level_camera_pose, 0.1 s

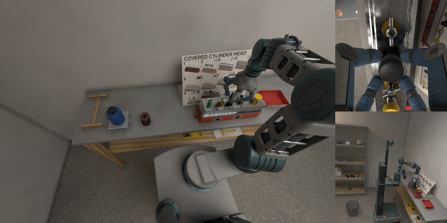R 347 529 420, 1 100 1, 62 -2 79, 50, tips 0 -34 157, 34 0 157, 0 35 157, -34 0 157. Base. Head -10 58. Camera 696, 0 85 53, 100 0 0
R587632355501600501562498579050t500500500i500500500m500500500r500500500 B500500500 E500500

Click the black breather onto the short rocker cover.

R587632355501600501562498579053t500498500i502500500m500501500r498500500
